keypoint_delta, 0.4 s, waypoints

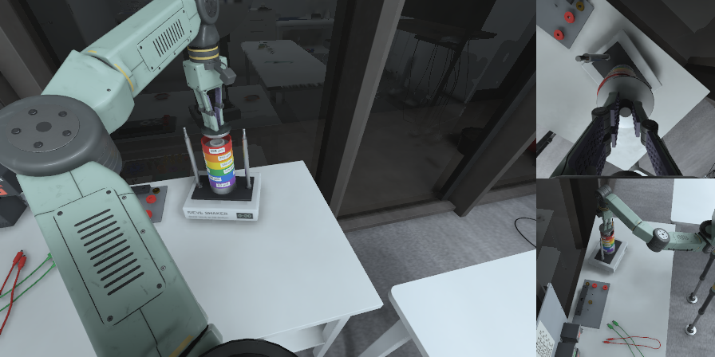R -139 292 554, 0 100 0, 65 0 76, 16. Base. Head -12 42. Camera 1354, 0 67 74, 100 0 0

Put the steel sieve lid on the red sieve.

R496500495504500503495500493 B500500500
